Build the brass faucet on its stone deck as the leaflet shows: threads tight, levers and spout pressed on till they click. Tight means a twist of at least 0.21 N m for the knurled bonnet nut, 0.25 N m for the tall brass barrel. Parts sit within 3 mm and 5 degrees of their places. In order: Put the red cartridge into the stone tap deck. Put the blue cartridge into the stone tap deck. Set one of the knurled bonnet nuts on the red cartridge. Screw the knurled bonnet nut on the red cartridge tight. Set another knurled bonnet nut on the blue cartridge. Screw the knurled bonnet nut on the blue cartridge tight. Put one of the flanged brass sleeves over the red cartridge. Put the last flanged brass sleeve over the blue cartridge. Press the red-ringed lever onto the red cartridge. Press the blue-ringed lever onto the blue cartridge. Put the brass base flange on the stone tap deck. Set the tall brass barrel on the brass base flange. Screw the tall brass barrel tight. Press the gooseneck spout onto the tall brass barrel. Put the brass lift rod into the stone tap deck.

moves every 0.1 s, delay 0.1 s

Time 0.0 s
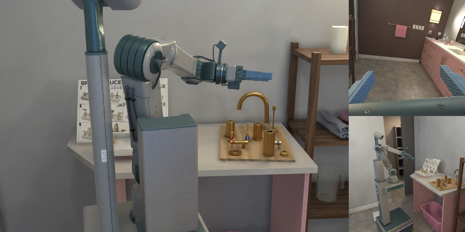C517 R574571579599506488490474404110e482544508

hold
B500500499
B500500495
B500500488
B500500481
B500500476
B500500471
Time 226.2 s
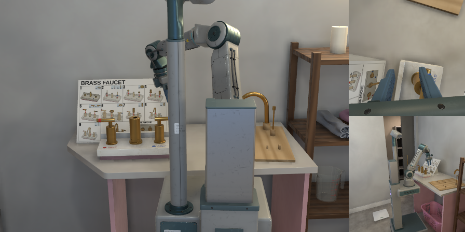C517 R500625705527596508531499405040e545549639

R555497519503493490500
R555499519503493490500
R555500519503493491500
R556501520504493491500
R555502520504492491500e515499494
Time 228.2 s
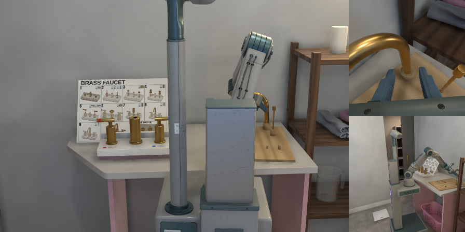C517 R601649749559559556571496430040e575561646

hold
hold
hold
R507509508501500500500
R514517515501499500500
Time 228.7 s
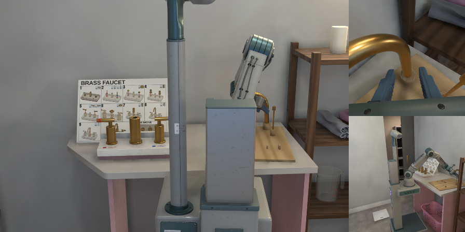C517 R602651751558559556571497430040e576564648

R515519516
R512512511
R505505506
hold
hold
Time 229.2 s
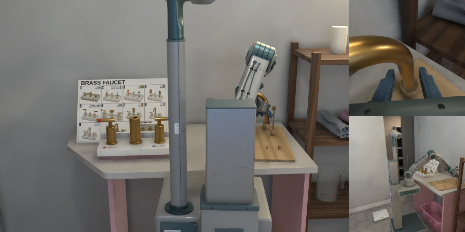C517 R607657757558558557572497430040e579569653

R500499499500500500460
hold
R500500500
hold
hold
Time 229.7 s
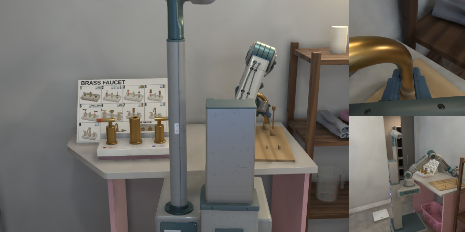C517 R607656756558558557572496430020e579569653

hold
hold
R499484500e501493493
R497467500500499501500
R487455496501493501500
R474457492501487501500
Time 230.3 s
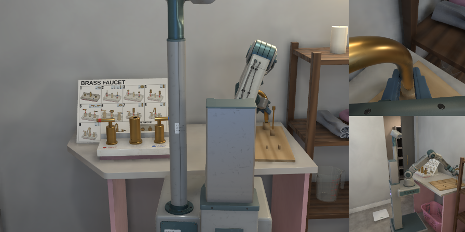C517 R607648756557559557573497431020e578563647

R463462486500485500500
R455470483500485501500
R451476482500484501500
R450479481499484501500
R449482480499484501500
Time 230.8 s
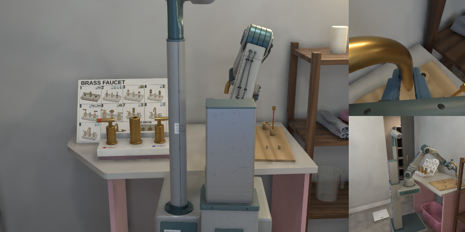C517 R585631748538558572589497455020e568548630

R447483480500484501500
R448484479500484501500
R448485479499484501500
R447487479499484501500
R446488479499484501500
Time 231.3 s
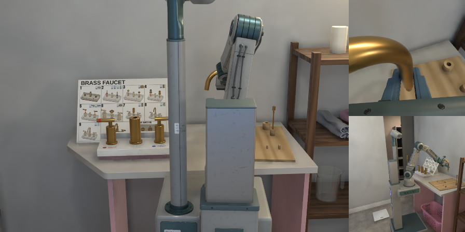C517 R557622737516559579598497483020e556539615

R446488478500484501500
R448488479500484501500
R455490481500487501500
R462493484499489501500
R465495486499489501500
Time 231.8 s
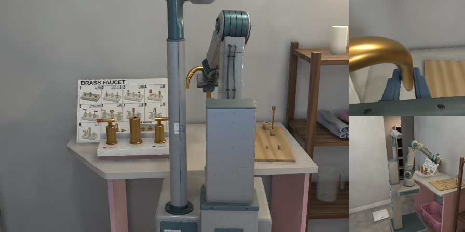C517 R531616725494559580600497509020e545536603

R464494486499489501500
R464493484499489501500
R462493483499489501500
R457494481499487500500
R450493479499485500500e494500487
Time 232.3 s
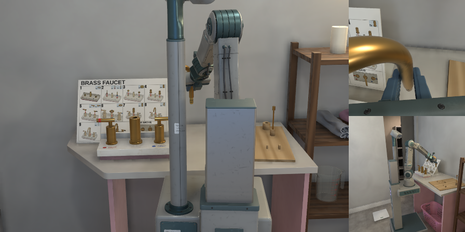C517 R511613717477560577595498530020e539535595

R446493476499484501500
R443493475499483501500
R445494476500483500500
R446495477500484501500
R446498476499484501500
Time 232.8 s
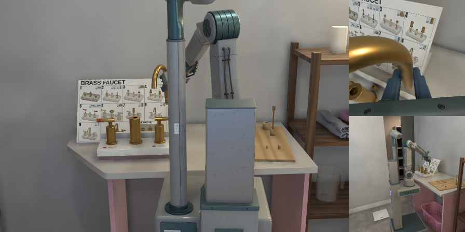C517 R483610704456560567583498556020e537535591

R447500475499484500500
R450504477499484500500
R455509479499485501500
R470516485499489501500
R484520492499493501500
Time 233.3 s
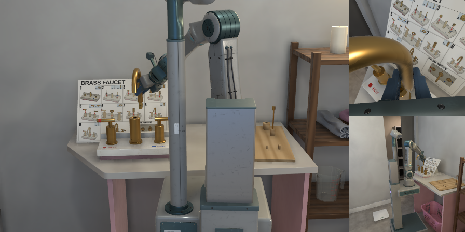C517 R457613691440561551564499577020e538536599

R495514497
R500505499500499500500
hold
hold
R500500501
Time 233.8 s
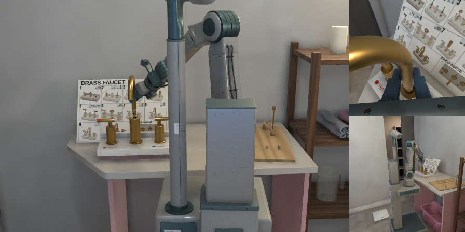C517 R454617690437561549561499579020e538536602

R499501502499500501500
R499503502499499501500
R499504501
R500505500
R500505499
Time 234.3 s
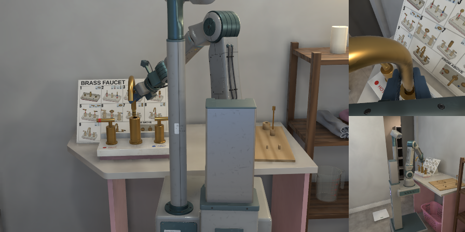C517 R454619690436561548560500580020e538536605

R501506500
R501506500499500500500
R500506500
R500506499
R501506499
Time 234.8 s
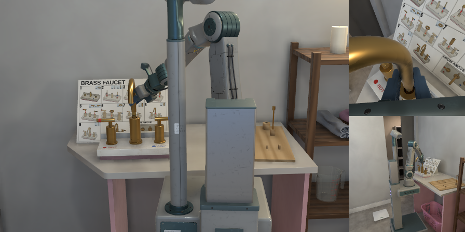C517 R454622691437561547560500580020e539537608

R501506500
R500506500
R500506499
R500506499
R500506500
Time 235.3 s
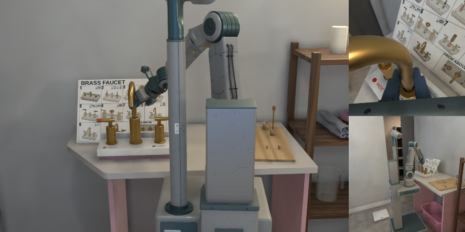C517 R454625690437561547560500580020e538537609

R499505500
R500505500
R500506500
R500505500
R499506501
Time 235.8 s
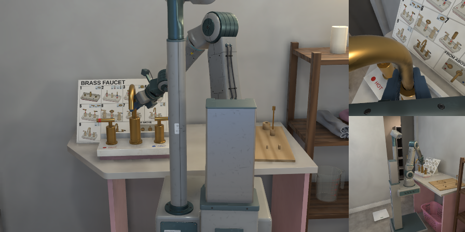C517 R454628690436561547560500580020e537538611

hold
hold
R500501500
R500503500
R500505500
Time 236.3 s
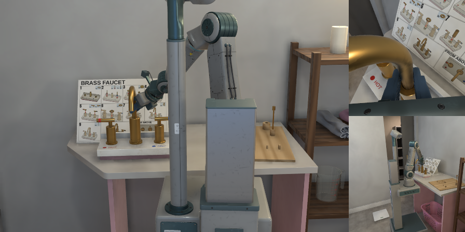C517 R454629690437561547560500580020e537538612

R500505500
R500506500
R500506501
R500508501
R499510501
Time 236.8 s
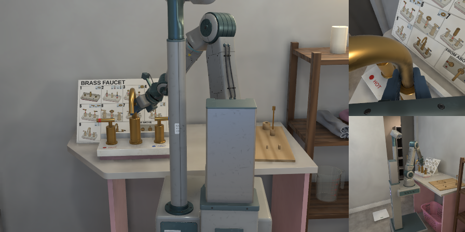C517 R454631690436560548560500580020e536538613

R499511501
hold
hold
R500506501
R500503500
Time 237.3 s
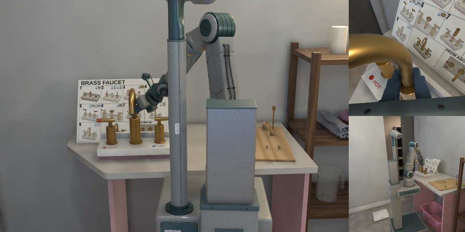C517 R454631690436560548560500580020e535538612

R500501500
R500500500
hold
hold
hold
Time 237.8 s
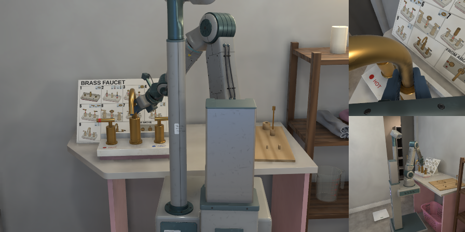C517 R454631690436561547560500580020e536538612

R500499500
hold
hold
R501497499
R500492500
R500483499
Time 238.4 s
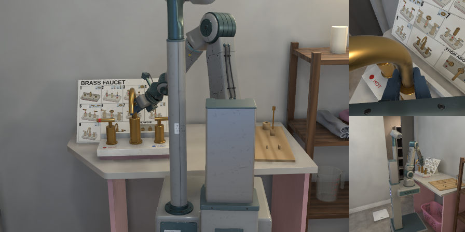C517 R454630690437561547560501580020e537538611

R500475499e510497488
R500472499e506496484
R500474500e499497481
R499484499
hold
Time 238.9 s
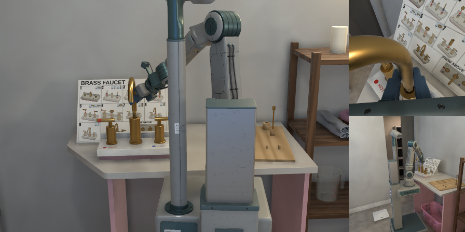C517 R454618690437561547560500580020e539536603

R501499500
hold
hold
R500501500
R500503500
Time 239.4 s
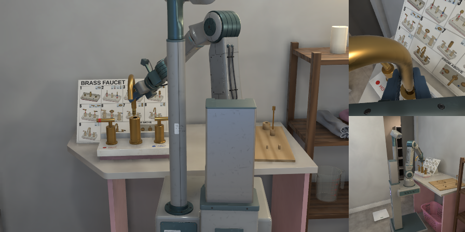C517 R454617690437561547560500580020e539536603

R500504499
R501505499
R501505499
R501506500
R500506500
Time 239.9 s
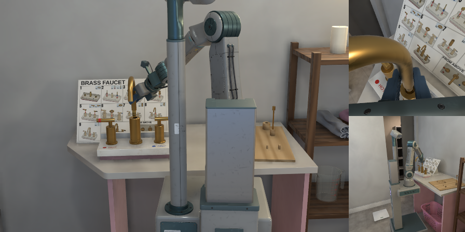C517 R454620690437561547560500580020e539536605

R500506500
R500506499
R500506499
R501506499
R501506499
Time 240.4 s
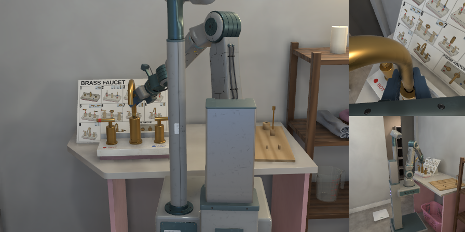C517 R454623690437561547560500580020e540537608

R500505499
R500505500
R500506500
R500507500
R500506499
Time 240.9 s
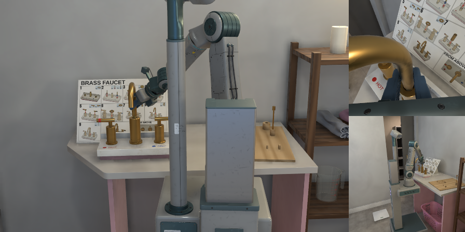C517 R454626690436561547560500580020e539537610

R500506499
R501506499
R500506500
hold
hold
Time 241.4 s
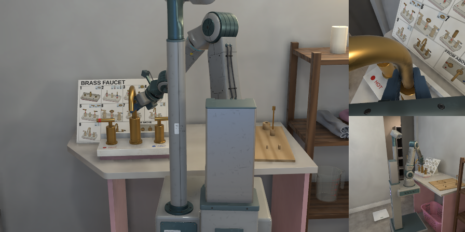C517 R454629690437561547560500580020e538538612

hold
R500501499
R500503499
R500505499
R501506500
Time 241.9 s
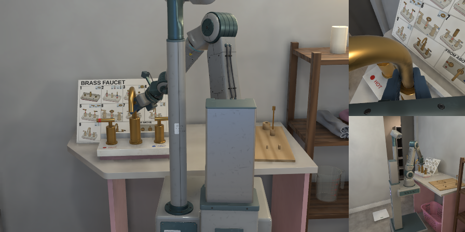C517 R454630690437561547560500580020e537538612

R500507500
R500507499
R500509499
R500511499
hold
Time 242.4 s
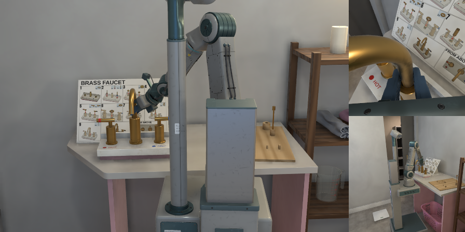C517 R454631690436560548560500580020e536538613

hold
hold
R501507499
R501504499
R501502499
R500501499
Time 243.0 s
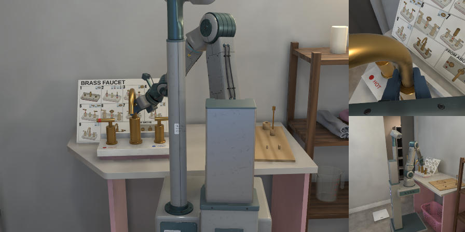C517 R454631690436560548560500580020e536538612

hold
hold
R500497500
R500491500
R500482500
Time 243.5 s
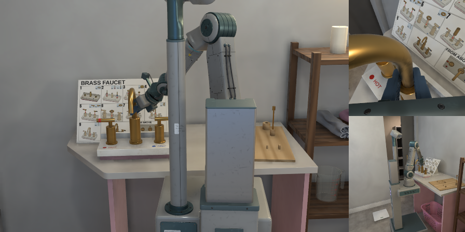C517 R454630690437561547560500580020e537538612

R500475499e512497490
R500474500
R500475500
R499483500
R500492499
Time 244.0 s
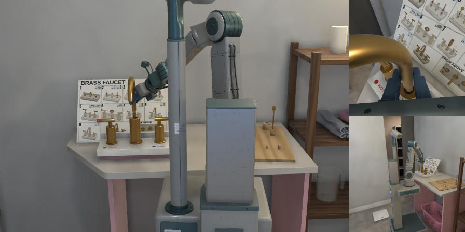C517 R454618690437561547560500580020e540536605

R501498500
hold
hold
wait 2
R500501499
R500503499
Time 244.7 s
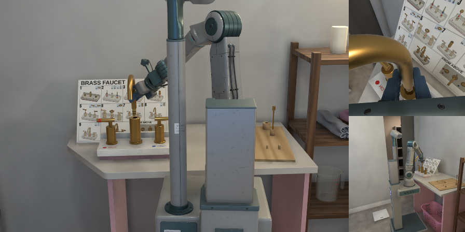C517 R454618690437561547560500580020e540536604

R500505500
R501505500
R501505500
R500506499
R500506499
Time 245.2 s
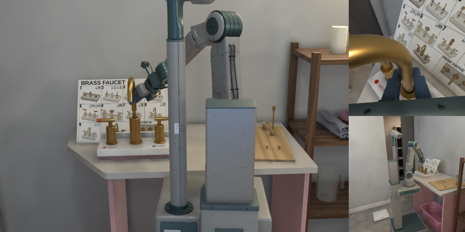C517 R454620690437561547560500580020e541537607

R501506500
R501506499
R500506500
R500506499
R500506499
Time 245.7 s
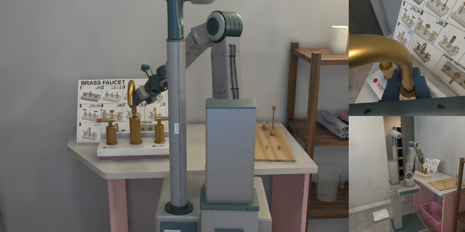C517 R454624690437561547560500580020e541537610

R500506499
R500506500
R501506500
R500506500
R500505499
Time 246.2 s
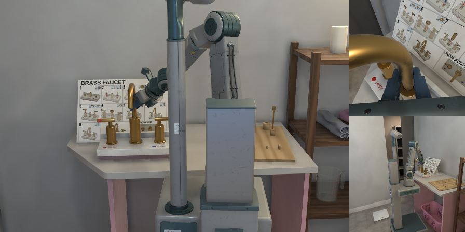C517 R454627690437561547560500580020e539537611

R500506499
R501506500
R500505500
hold
hold
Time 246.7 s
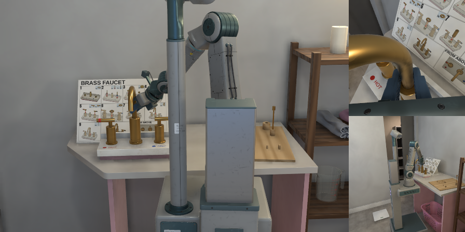C517 R454629690437561547560500580020e538538612

hold
R500501499
R500503499
R500505500
R500506500
R500506500
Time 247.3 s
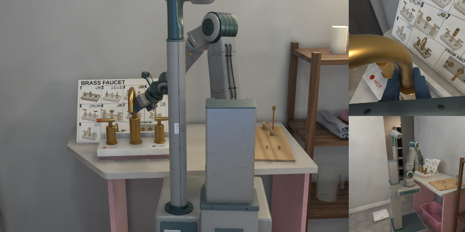C517 R454631690436561547560500580020e537538613

R501506499
R501509499
R501511500
R500512500
R500511500
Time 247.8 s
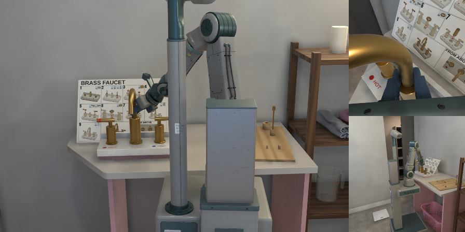C517 R454631690436559548560500580020e536538613

hold
hold
R500508500
R501504500
R501502499
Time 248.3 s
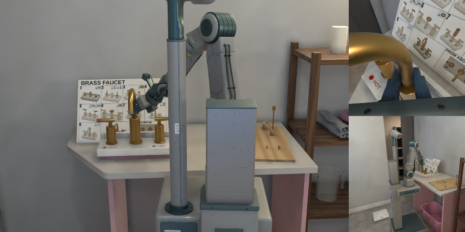C517 R454631690436560548560500580020e536538613

R501501499
hold
hold
hold
R500497500
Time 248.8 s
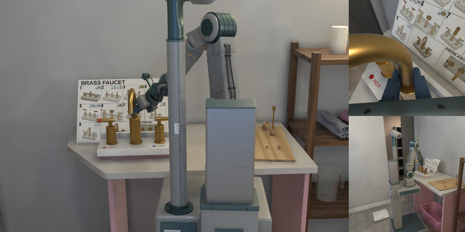C517 R454631690436561547560500580020e537538613

R500491501
R499482500
R499476500
R500475500
R500476501
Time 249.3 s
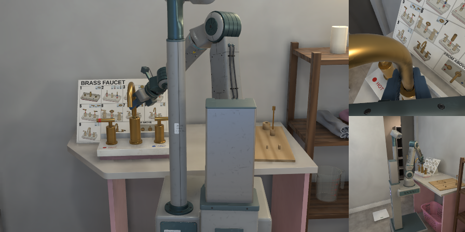C517 R454622690437561548560500580020e541537609

R500482500
R500491499
hold
hold
hold
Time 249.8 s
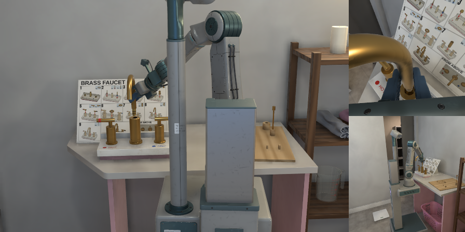C517 R454618690437561547560500580020e540536605

hold
R501502499
R501503499
R500504500
R500505500e507502510
R501506500e507502510
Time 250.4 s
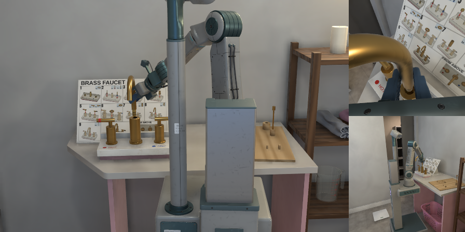C517 R454619690437561547560500580020e541537607

R502506500
R500506498
R499506499
R500506500
R501506500
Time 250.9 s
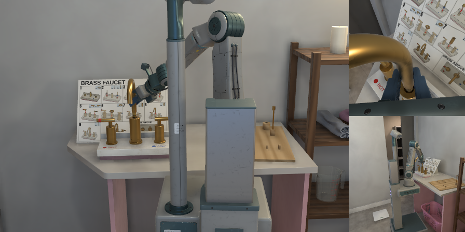C517 R454622690437561547560500580020e542537610

R500506499
R500506499
R500506499
R500506500
R500505500
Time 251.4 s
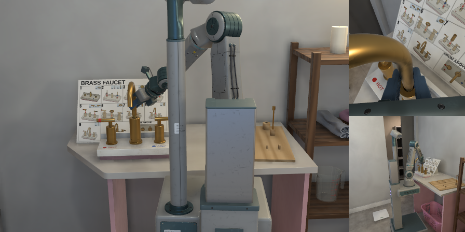C517 R454625690437561547560500580020e540537611

R501506500
R501506500
R500506499
R500506499
R500507500
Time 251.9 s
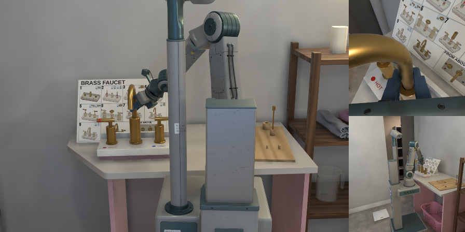C517 R454627690436560548560500580020e538538611

hold
R500500500
hold
hold
R500501500
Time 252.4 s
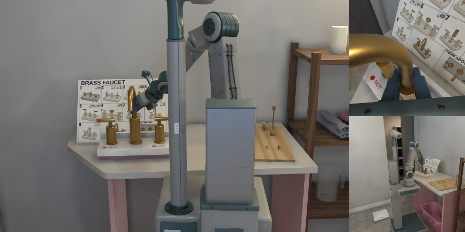C517 R454629690437561547560500580020e538538612

R500502500
R500505500
R500506500
R500506500
R500506500
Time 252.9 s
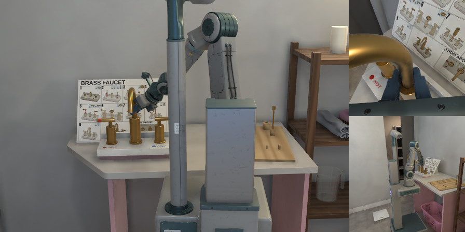C517 R454631690436561547560501580020e537538613

R501508500
R500510500
R500511500
hold
hold
